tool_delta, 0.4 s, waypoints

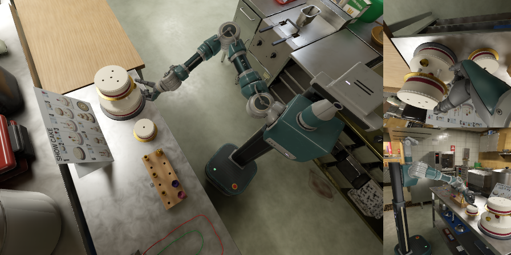R -208 792 567, -96 15 22, 13 99 -10, 72, tips 15 -13 123, 15 106 124, 6 44 74, -10 40 66, -21 39 60. Base. Camera 1822, 7 91 40, 100 -8 0

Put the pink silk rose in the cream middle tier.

R454498449501518529479t500516502i499484502m500500500r500500500l501500500 B500500500
